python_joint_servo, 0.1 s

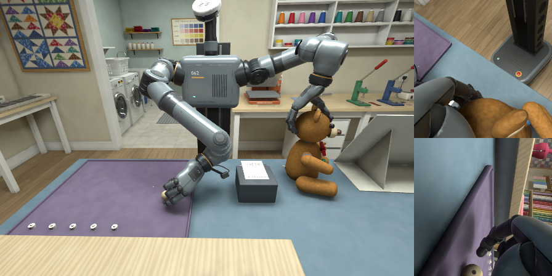R joints 89 15 -100 60 -132 99 -122, 599 -88 36, -12 -81 -57, 99 -15 1, 29, tips 17 15 123, 26 77 125, 6 44 75, -13 40 66. L joints -32 113 41 117 124 -85 -70, 413 379 222, 4 43 -90, 18 89 43, 96, tips 17 14 121, 29 -103 124, 6 -107 124, -17 -98 121. Torso joints 625. Base. Camera 1102 101 469, -90 -11 -42, -11 99 -2
right.servo_j([1.546, 0.256, -1.752, 1.054, -2.302, 1.736, -2.137])
right.gripper.move(0.029)
right.move_thumb(0.017, 0.015, 0.123)
right.move_index(0.026, 0.077, 0.125)
right.move_middle(0.006, 0.044, 0.075)
right.move_ring(-0.013, 0.040, 0.066)
left.servo_j([-0.559, 1.965, 0.713, 2.049, 2.173, -1.476, -1.218])
left.gripper.move(0.096)
left.move_thumb(0.017, 0.014, 0.121)
left.move_index(0.029, -0.103, 0.124)
left.move_middle(0.006, -0.107, 0.124)
left.move_ring(-0.017, -0.098, 0.121)
torso.move(0.625)
base.move(0.000, 0.000, 0.000)

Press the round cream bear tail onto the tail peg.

right.servo_j([1.576, 0.247, -1.735, 1.046, -2.284, 1.754, -2.159])
right.gripper.move(0.030)
right.move_ring(-0.013, 0.040, 0.067)
left.servo_j([-0.556, 1.964, 0.716, 2.050, 2.174, -1.479, -1.215])
left.gripper.move(0.087)
left.move_thumb(0.019, -0.033, 0.122)
left.move_index(0.025, -0.064, 0.125)
left.move_middle(0.005, -0.081, 0.124)
left.move_ring(-0.014, -0.090, 0.122)
